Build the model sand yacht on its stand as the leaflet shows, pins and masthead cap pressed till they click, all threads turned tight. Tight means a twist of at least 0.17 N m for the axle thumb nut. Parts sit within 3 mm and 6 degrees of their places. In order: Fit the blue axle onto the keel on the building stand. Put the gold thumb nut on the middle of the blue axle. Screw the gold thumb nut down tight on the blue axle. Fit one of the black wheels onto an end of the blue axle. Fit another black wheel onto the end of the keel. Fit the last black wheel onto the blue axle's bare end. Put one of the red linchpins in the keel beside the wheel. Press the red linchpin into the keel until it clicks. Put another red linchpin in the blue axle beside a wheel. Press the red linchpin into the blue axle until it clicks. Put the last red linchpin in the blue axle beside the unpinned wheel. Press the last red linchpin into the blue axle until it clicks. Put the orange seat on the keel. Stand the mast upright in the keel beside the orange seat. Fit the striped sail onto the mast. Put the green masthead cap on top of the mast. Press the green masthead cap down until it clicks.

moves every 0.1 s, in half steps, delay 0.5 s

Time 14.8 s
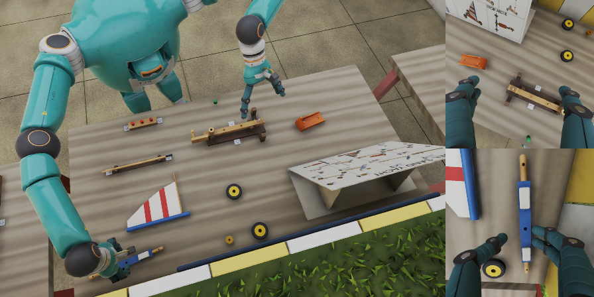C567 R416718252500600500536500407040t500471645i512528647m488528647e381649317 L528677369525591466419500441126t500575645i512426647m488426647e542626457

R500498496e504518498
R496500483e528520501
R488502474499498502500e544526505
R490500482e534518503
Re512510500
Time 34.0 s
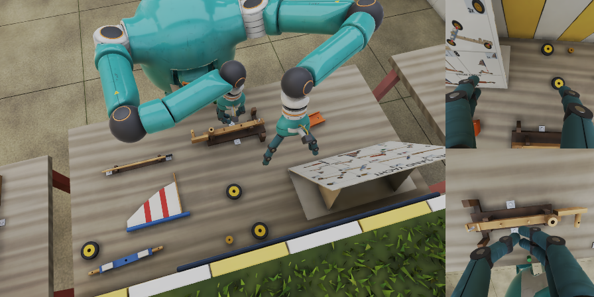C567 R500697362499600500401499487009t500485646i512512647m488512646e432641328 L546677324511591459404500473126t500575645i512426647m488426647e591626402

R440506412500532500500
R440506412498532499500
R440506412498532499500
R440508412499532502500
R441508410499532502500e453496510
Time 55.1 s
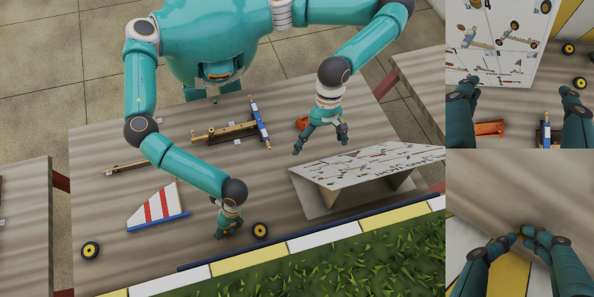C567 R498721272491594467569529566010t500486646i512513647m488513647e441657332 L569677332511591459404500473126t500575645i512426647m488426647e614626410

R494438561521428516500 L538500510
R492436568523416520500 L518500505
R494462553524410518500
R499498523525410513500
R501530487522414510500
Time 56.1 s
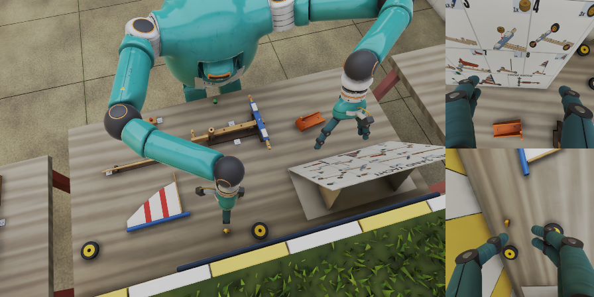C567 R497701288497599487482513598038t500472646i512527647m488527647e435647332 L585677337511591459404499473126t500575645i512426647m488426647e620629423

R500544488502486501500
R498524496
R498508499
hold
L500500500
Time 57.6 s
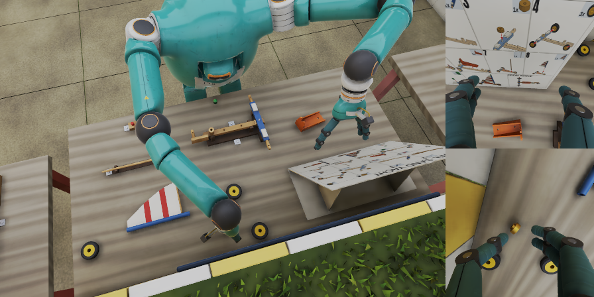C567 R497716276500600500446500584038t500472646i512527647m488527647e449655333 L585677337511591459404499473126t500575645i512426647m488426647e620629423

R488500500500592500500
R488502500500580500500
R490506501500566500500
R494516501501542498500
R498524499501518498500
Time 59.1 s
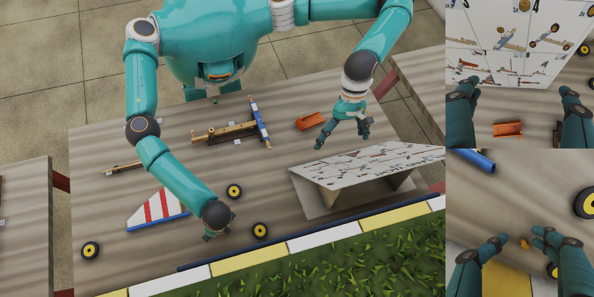C567 R492720276500600500570500572038t500472646i512527647m488527647e442657332 L585677337511591459404499473126t500575645i512426647m488426647e620629423

R498500492
R500500493
R500500493
R500500493
R500500493
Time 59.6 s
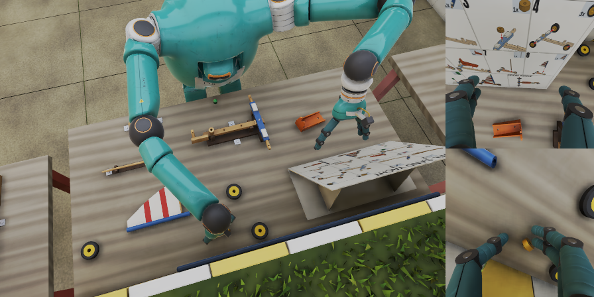C567 R491722274500600500569500572038t500472646i512527647m488527647e445658333 L585677337511591459404499473126t500575645i512426647m488426647e620629423

R499500494
R499498497
R500490500
R503484499
R514484493
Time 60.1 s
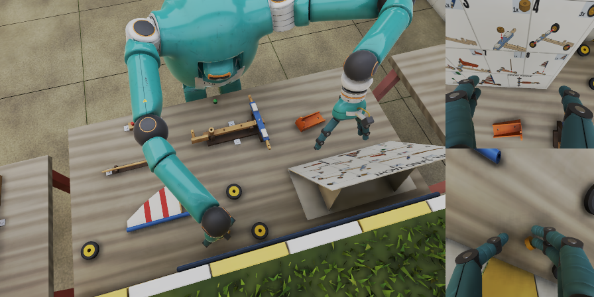C567 R491722273500600500569500572038t500472646i512527647m488527647e448659333 L585677337511591459404499473126t500575645i512426647m488426647e620629423

R526490486
R526496486
R517498492e576500530
Re538498515
R499498497
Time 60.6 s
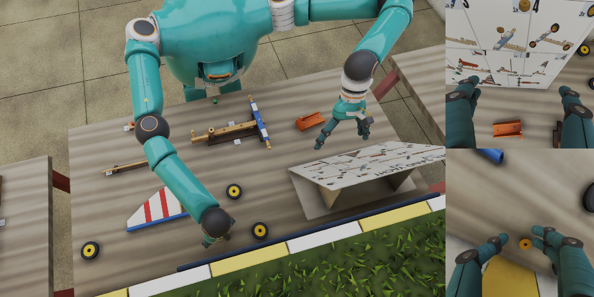C567 R492720272500600500569500572038t500472646i512527647m488527647e451657334 L585677337511591459404500473126t500575645i512426647m488426647e620629423

hold
hold
hold
hold
R498502499
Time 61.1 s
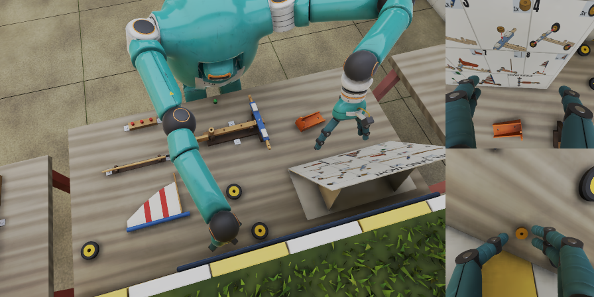C567 R496719270500600500569500572038t500472646i512527647m488527647e467658339 L585677337511591459404499473126t500575645i512426647m488426647e620629422

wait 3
R504510498496500500500e459488483
R507520500494500498500
R503528502495500497500
R503528502
R503518499
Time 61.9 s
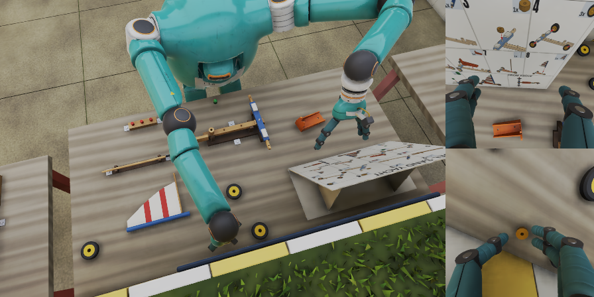C567 R496719270500600500569500572038t500472646i512527647m488527647e467658339 L585677337511591459404499473126t500575645i512426647m488426647e620629423

hold
R500502500
hold
hold
Rt500505500i500496500m500496500
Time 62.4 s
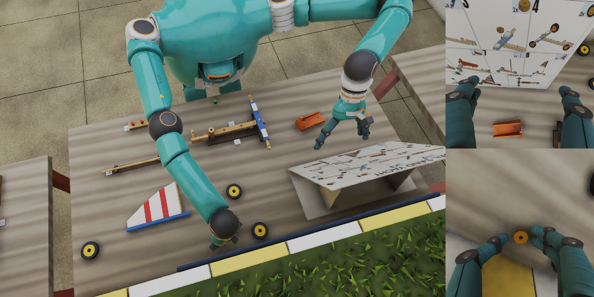C567 R497725270501600496569502572038t500472646i512527647m488527647e458657336 L585677337511591459404499473126t500575645i512426647m488426647e620629423

Rt500506500i500495500m500495500
Rt500506500m500495500
Rt500506500i500495500m500495500
Rt500506500i500495500m500495500
Rt500506500m500495500
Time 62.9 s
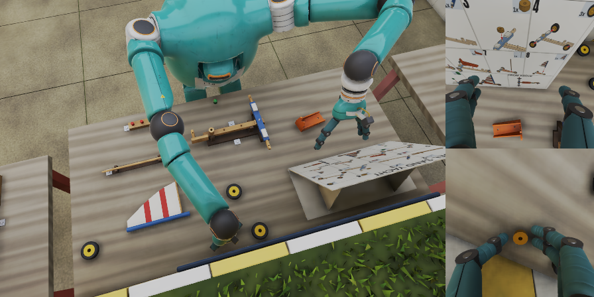C567 R497725270502600496569501572037t500473646i512526646m488527647e458658336 L585677337511591459404499473126t500575645i512426647m488426647e620629423

Rt500506500i500495500m500495500
Rt500501499i500495500m500499499
Rt500500499m500500499
Ri500495500
Rt500505498i500498499m500497499
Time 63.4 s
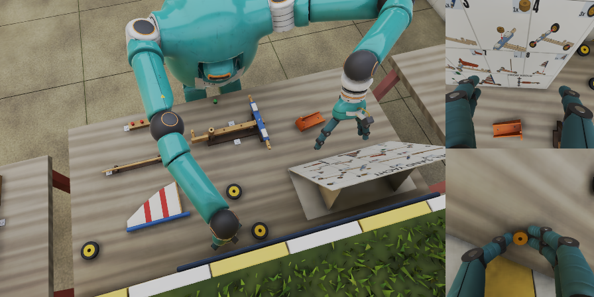C567 R497725270502600497569501572021t500482646i512520646m488520647e458658336 L585677337511591459404499473126t500575645i512426647m488426647e620629422

Rt500513495i500493497m500491497
Rt500520491i500487494m500485495
Rt500521490i500485494m500483494
R500498500t500519491i500485494
R500484500
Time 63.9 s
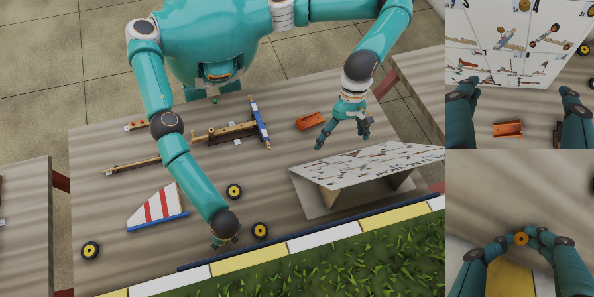C567 R497725270502600496569501572018t500483646i512516647m488520646e458658336 L585677337511591459404499473126t500575645i512426647m488426647e620629423

R502468501500498500500
R502452508500486500500
R506448520501470503500
R511462538500442504500
R516482556500414504500
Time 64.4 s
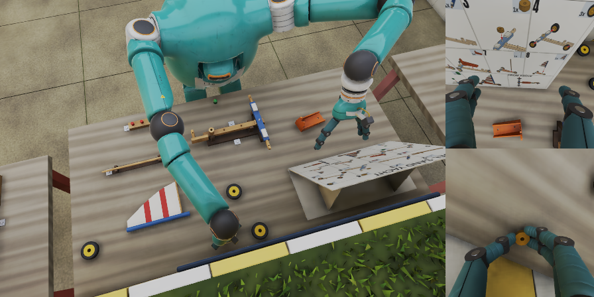C567 R497725270501600496569502572013t500486644i512515646m488518646e458657335 L585677337511591459404499473126t500575645i512426647m488426647e620629422

R518490564501400503500
R519490567501398503500
R520490568500396504500
R522490566500396504500
R520492565500396504500
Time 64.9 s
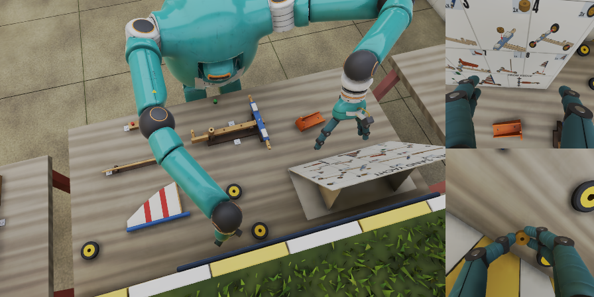C567 R499714276501600496542503591013t500486644i512515646m488518646e449647333 L585677337511591459404499473126t500575645i512426647m488426647e620629423

R520492565501398506500
R520490565501398506500e493486503
R520490565501398506500e498484503
R520490565502396504500
R520492565502396504500
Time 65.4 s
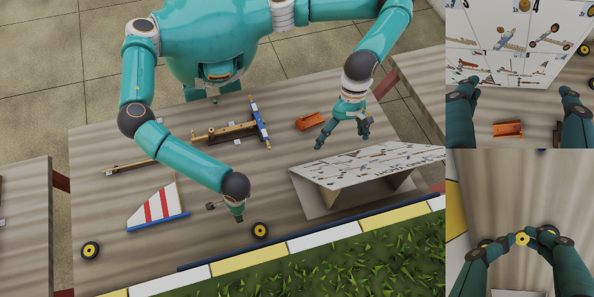C567 R505711293501600496450504586013t500486644i512515646m488518646e441643333 L585677337511591459404499473126t500575645i512426647m488426647e620629423

R520490565500396504500
R520490565500396504500
R522490566502396504500
R520492565502398504500
R520492565501398506500e521492504
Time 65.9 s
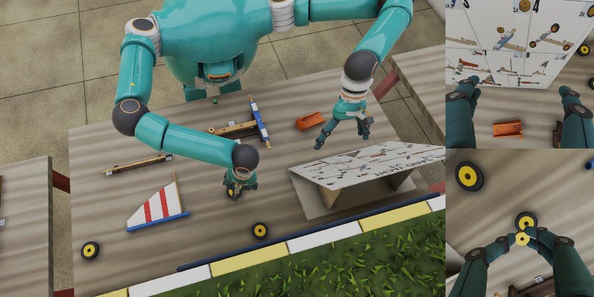C567 R511709311500600496400500508013t500486644i512515646m488518646e440640333 L585677337511591459404499473126t500575645i512426647m488426647e620629423

R521490563501398506500e523490505
R521488563502396504500e526496505
R520490565502396504500e526498505
R520492565501396506500
R521490563501398506500
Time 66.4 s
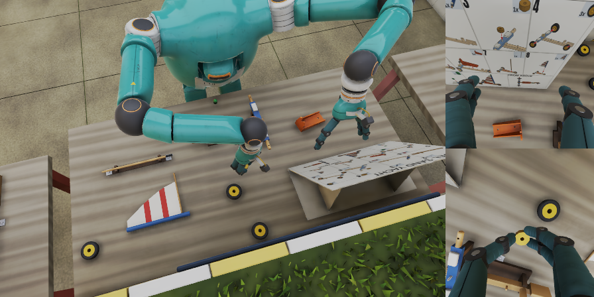C567 R516706328500600496437497423013t500486644i512515646m488518646e444639334 L585677336511591459404499473126t500575645i512426647m488426647e620629423

R521490563502398504500t500518492i500485494m500483493
R520490565502396504500
R518490564502396504500e536496511
R521490563504398505500
R520494558502406504500
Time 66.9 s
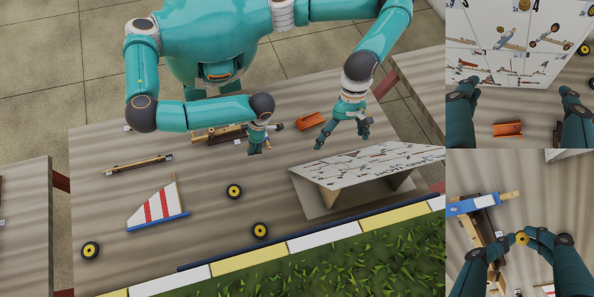C567 R522703346499600496528497404013t500486644i512515646m488518646e451639335 L585677336511591459404500473126t500575645i512426647m488426647e620629422

R517502551502418504500
R510520533501446503500
R505536515500474500500
R500528504500492500500
hold
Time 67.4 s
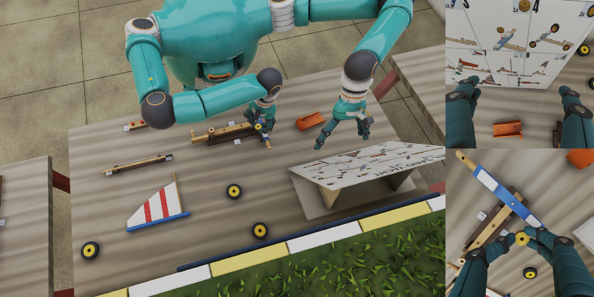C567 R528700363499600497594500467013t500486645i512515646m488518646e461639338 L585677337511591459404500473126t500575645i512426647m488426647e620629423

hold
hold
hold
R501500498
R502500497
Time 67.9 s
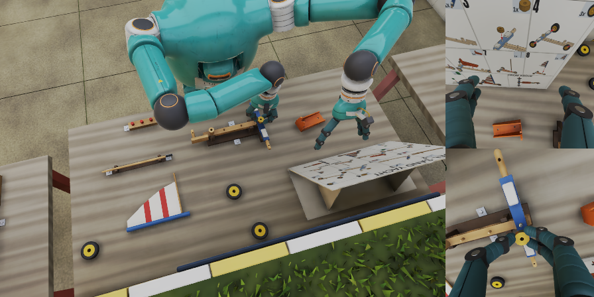C567 R530706369498600496600502501013t500486645i512515646m488518646e464643339 L585677336511591459404500473126t500575645i512426647m488426647e620629422

hold
hold
hold
hold
R502498501e502528497
Re503552495
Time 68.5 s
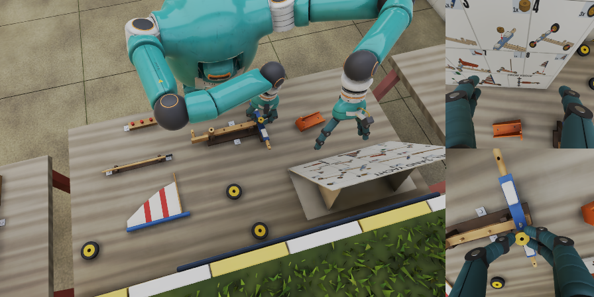C567 R530706369498600496600502500013t500486645i512515646m488518646e464643339 L585677337511591459404499473126t500575645i512426647m488426647e620629423

Re505558496
hold
hold
hold
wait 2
R498500503
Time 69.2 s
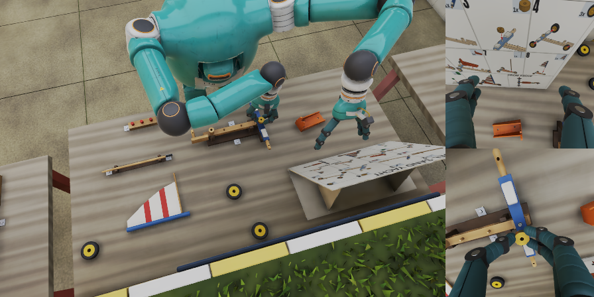C567 R530706369498600497600502500013t500486645i512515646m488518646e465653338 L585677336511591459404499473126t500575645i512426647m488426647e620629422

R498502506
R499504509
R498506511501500498500
R498504511
R499504509
R499504509
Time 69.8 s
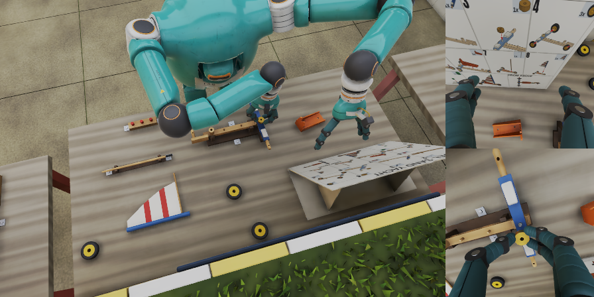C567 R530706369498600496600502500013t500486645i512515646m488518646e465652338 L585677336511591459404499473126t500575645i512426647m488426647e620629422

R498506506
R498506503
R500506500
R500506500
R500506500
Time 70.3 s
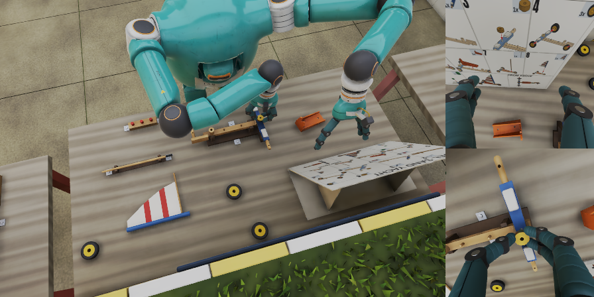C567 R530707372499600497600501500013t500486645i512515646m488518646e466653338 L585677337511591459404499473126t500575645i512426647m488426647e620629422

R500506500
R500506500
hold
R500500500
hold
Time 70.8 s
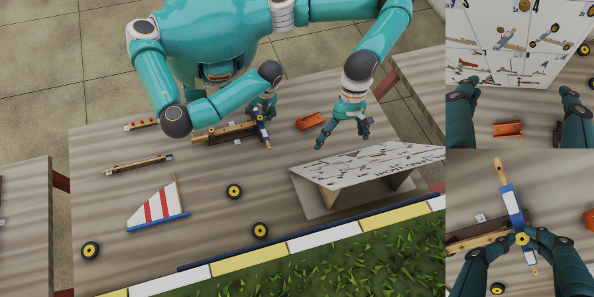C567 R530709372499600497600501500013t500486645i512515646m488518646e466654338 L585677337511591459404499473126t500575645i512426647m488426647e620629422

hold
hold
hold
hold
R500500500499546497500t500521490i500483493m500481493
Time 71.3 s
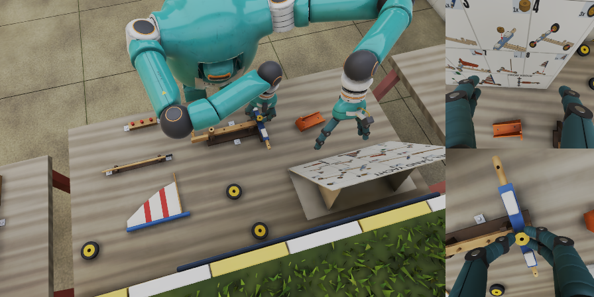C567 R530709373499600497600501500013t500486645i512514646m488517645e466654338 L585677337511591459404499473126t500575645i512426647m488426647e620629422

R500502500498592496500t500523489i500481492m500480492
R502502501499610497500t500524488m500479491
R502502501499612497500i500481491
R500502500499614494500
R500502500498612496500
R500502500499614497500
R500502500499612497500
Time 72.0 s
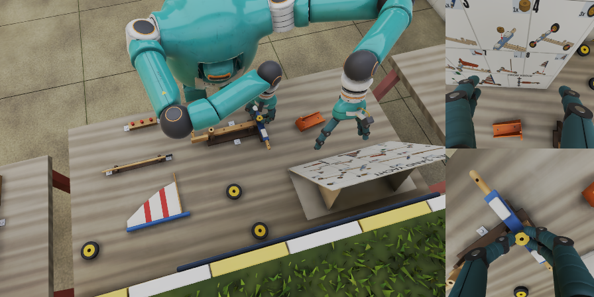C567 R530709373499600497586499450012t500486645i512514646m488517645e466654338 L585677337511591459404499473126t500575645i512426647m488426647e620629422

R500502500499612494500
R500502500499612494500
R500502500498614496500
R501502498499614497500
R500502500499614497500
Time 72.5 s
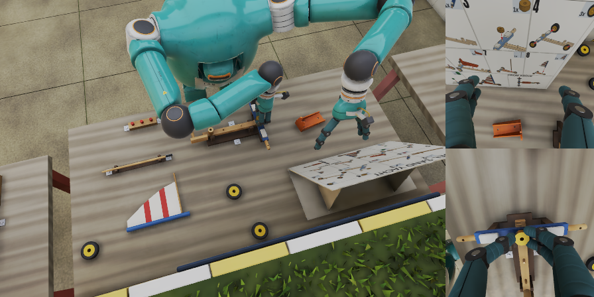C567 R530709373499600497499497400012t500486645i512514645m488517645e466655338 L585677337511591459404499473126t500575645i512426647m488426647e620629422

R500502500499614494500
R500502500498612496500
R500502500499612497500
R499502502500612496500
R499502502499614494500
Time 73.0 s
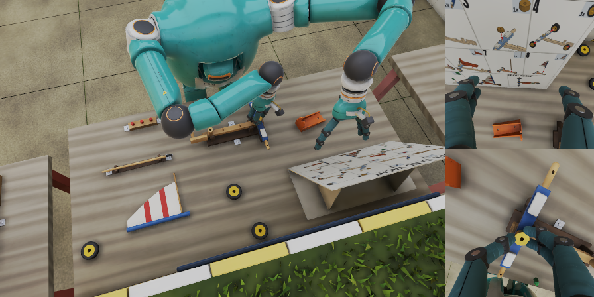C567 R531709372499600497413498451012t500486645i512514645m488517645e466655338 L585677337511591459404499473126t500575645i512426647m488426647e620629422

R501502503498614496500
R501502503499612497500
R501502503500612496500
R501500503499612494500
R500500504499612494500
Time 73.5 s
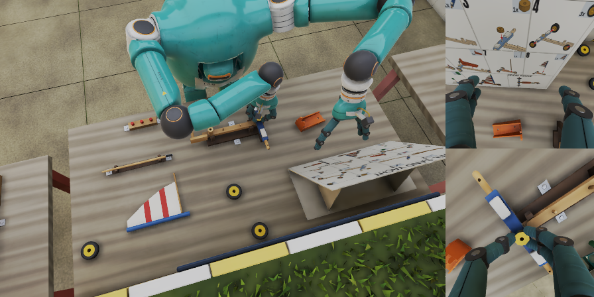C567 R530709372500600497414501550012t500486645i512514645m488517645e466655338 L585677336511591459404500473126t500575645i512426647m488426647e620629422

R498500503500612496500
R499500502500612496500
R501500503499606497500
R501500503499568497500
hold
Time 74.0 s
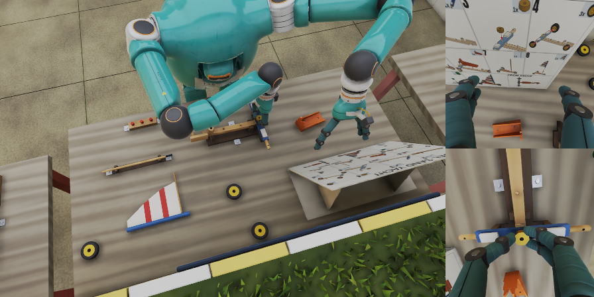C567 R530709372499600496500504600012t500486645i512514645m488517645e466655338 L585677336511591459404500473126t500575645i512426647m488426647e620629422

R500500500500504500500
hold
hold
Rt500515494i500488496m500488496
Rt500503499i500498499m500498499
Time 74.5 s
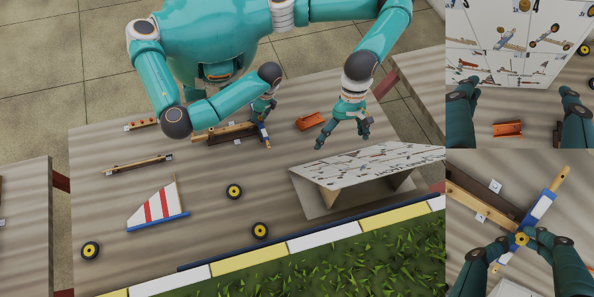C567 R530709372499600496565503576012t500486645i512514645m488517645e465655338 L585677337511591459404499473126t500575645i512426647m488426647e620629422

Rt500499500i500501500m500501500
Rt500498500i500503500m500502500
Rt500497499i500504500m500503500
Rt500494499i500505500m500505500
Rt500494500i500505501m500506501
Rm500503501
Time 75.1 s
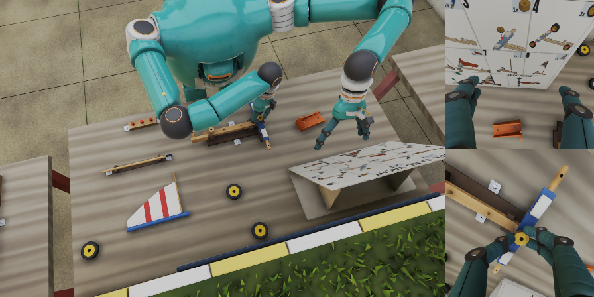C567 R530709372499600497565503576015t500484646i512514646m488518646e466655338 L585677337511591459404499473126t500575645i512426647m488426647e620629422

Rm500500501
hold
R500500500503484499500i500501500
R503498499506442499500
R504496498507404500500
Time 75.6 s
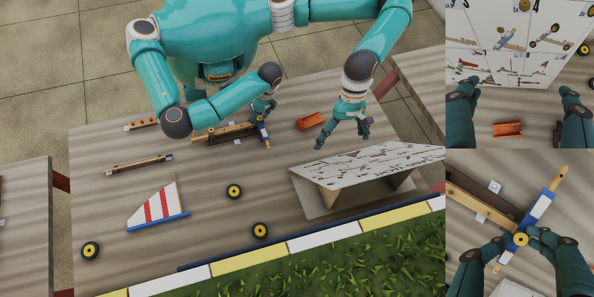C567 R530709372499600497565503576027t500477645i512520646m488523646e466655338 L585677337511591459404499473126t500575645i512426647m488426647e620629422

R503498499504390500500
R502500501502390501500
R503500502500388500500
R502500501500388500500
R502500501500390500500
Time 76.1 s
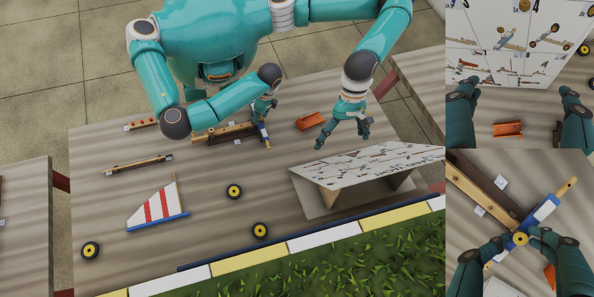C567 R530709372500600500532500595029t500476645i512522647m488523647e465656338 L585677337511591459404499473126t500575645i512426647m488426647e620629422

R502500501500390500500
R502500501500388500500
R500500500500388500500
R499500502500388500500
R499500502500388500500
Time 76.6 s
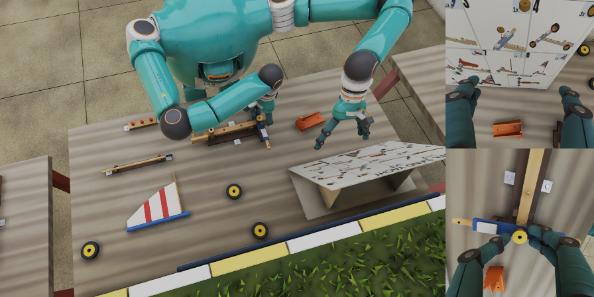C567 R531709372500600500435500576029t500476645i512522647m488523647e465657338 L585677337511591459404499473126t500575645i512426647m488426647e620629422

R501500503500390500500
R499500502500390500500
R499500502500388500500
R500500500502388501500
R499500502502388501500
